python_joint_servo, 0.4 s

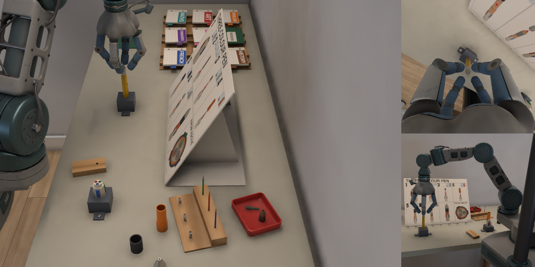R joints 7 -66 30 80 0 70 168, 454 361 145, 0 0 -100, -33 -94 0, 28, tips 0 -24 158, 23 0 157, 0 23 157, -24 0 157. Torso joints 547. Camera 432 -806 798, 16 77 -61, 98 -20 1
arm.servo_j([0.119, -1.149, 0.521, 1.389, 0.000, 1.230, 2.937])
arm.gripper.move(0.028)
arm.move_thumb(0.000, -0.024, 0.158)
arm.move_index(0.023, 0.000, 0.157)
arm.move_middle(0.000, 0.023, 0.157)
arm.move_ring(-0.024, 0.000, 0.157)
torso.move(0.547)

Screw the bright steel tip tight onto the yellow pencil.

arm.servo_j([0.219, -1.347, 0.275, 1.571, 0.175, 1.084, 2.790])
arm.move_index(0.023, 0.000, 0.158)
